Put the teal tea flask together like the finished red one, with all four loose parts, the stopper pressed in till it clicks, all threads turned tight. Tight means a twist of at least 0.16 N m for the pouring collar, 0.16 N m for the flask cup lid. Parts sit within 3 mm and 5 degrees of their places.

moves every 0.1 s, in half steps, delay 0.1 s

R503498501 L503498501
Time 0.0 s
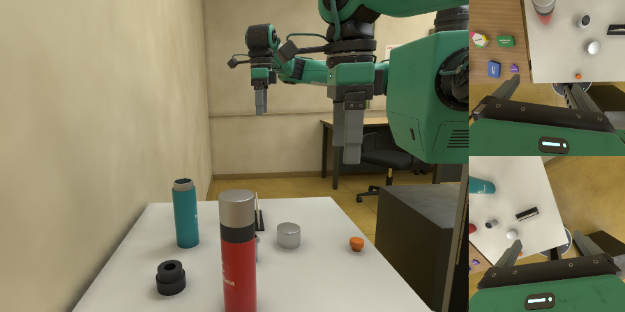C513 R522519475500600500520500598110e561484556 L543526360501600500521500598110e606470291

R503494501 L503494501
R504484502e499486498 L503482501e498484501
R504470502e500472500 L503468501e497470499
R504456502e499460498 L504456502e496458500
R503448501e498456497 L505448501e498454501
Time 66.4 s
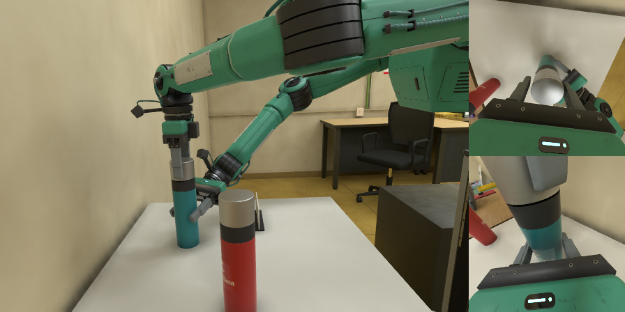C513 R464576417448534422417500556057e555506507 L468549419500600501504499600058e530482351

hold
L503498501500508500500e497494506
L503498501500540500500
L503498501500574500500
L503498501498598501500
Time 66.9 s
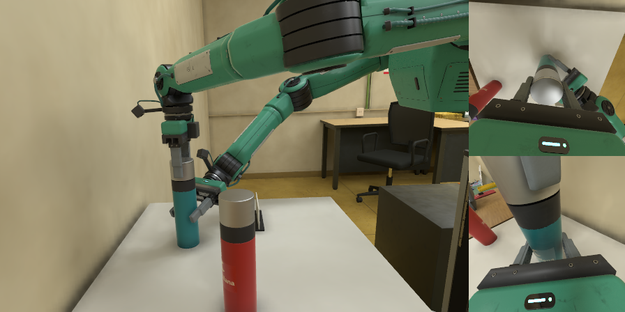C513 R464576417447534422417499556057e556506507 L468549419500600501520499598057e530481351

L503498501498610501500e497496506
L503498501500614500500
L503498501500618500500
L503498501498616501500e496498509
L504498502498618501500
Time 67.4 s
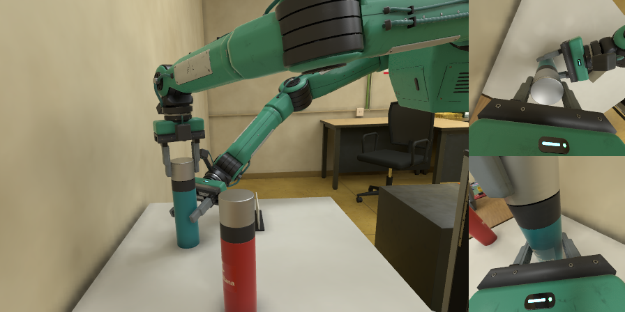C513 R464576417447534422417499556057e555506507 L468549419500600501595500531057e530481350

L503498501498618501500e494494510
L503498501498618501500
L503498501500614500500
L503498501498618501500e499500505
L503498501498618501500
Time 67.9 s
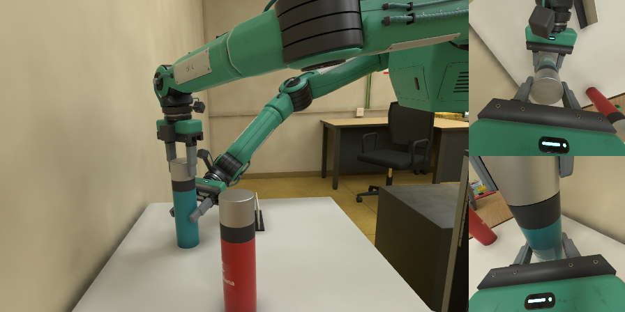C513 R464576417447534422417499556057e556506507 L468549419501600501572500430057e529480351

L503498501498616501500e499498505
L503498501500604500500
L503498501500590500500e499498505
L503498501499566503500
L503498501499548503500
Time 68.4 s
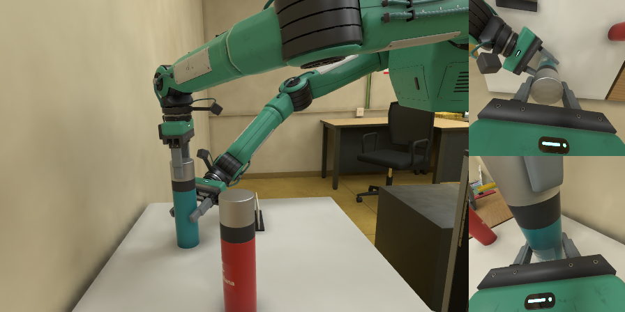C513 R464576417447534422417499556057e556506507 L468549419500600500484501401057e529479351

L503498501500530500500
L501498502500518500500
hold
hold
R504498502500498500531 L503498501501502502519
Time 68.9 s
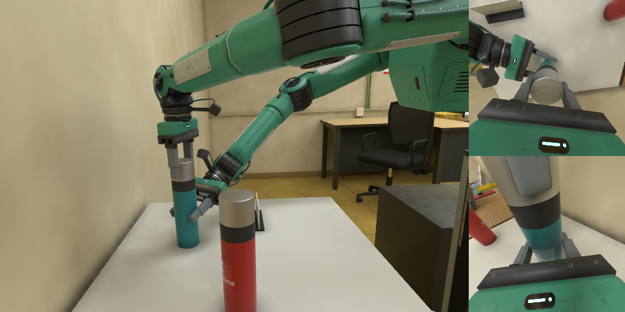C513 R464576417447534422417499556057e556506507 L468549420501600500466501406057e529479351

hold
hold
R506496499499500498500
R507494500 L504494502
R510488508 L504484502
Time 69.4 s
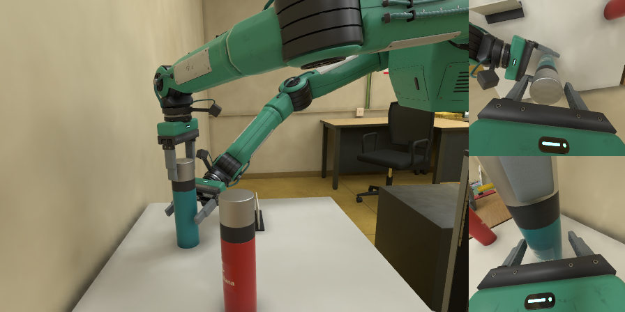C513 R464576416448534422417500556088e555506507 L468550419500600501465501406076e529479351

R512478516 L503470501
R519458528 L503448501498496501500e497474502
R530440538 L509428499498490501500e498464497
R539424554 L531416498500486500500e505464481
R544418560 L553418492500486500500e511468468
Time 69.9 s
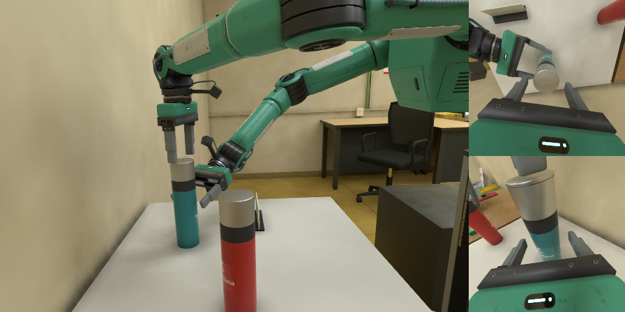C513 R469566423448534422417500556088e555502521 L469537419499600500469500405076e529474349

R544428560 L566438487499488498500e518476459
R540446553 L568458486501490497500e517486462
R531466540 L554476489501492497500e513494471
R520480526 L534486494500496500500e507498484
L518494499e504500495
